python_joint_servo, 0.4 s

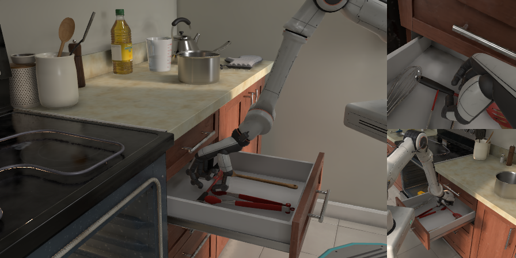R joints -69 57 103 14 -25 26, 274 624 647, -17 20 -96, 70 72 3, 16, tips 24 40 155, 24 93 156, 9 62 105, -14 57 94, -30 55 85. Torso joints 515. Camera -831 1101 1271, 88 -34 -32, -36 -93 0
arm.servo_j([-1.200, 1.001, 1.797, 0.245, -0.438, 0.455])
arm.gripper.move(0.016)
arm.move_thumb(0.024, 0.040, 0.155)
arm.move_index(0.024, 0.093, 0.156)
arm.move_middle(0.009, 0.062, 0.105)
arm.move_ring(-0.014, 0.057, 0.094)
arm.move_little(-0.030, 0.055, 0.085)
torso.move(0.515)

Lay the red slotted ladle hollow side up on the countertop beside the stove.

arm.servo_j([-1.189, 1.042, 1.739, 0.216, -0.403, 0.461])
arm.move_thumb(0.024, 0.041, 0.155)
arm.move_middle(0.009, 0.062, 0.106)
arm.move_little(-0.029, 0.055, 0.085)
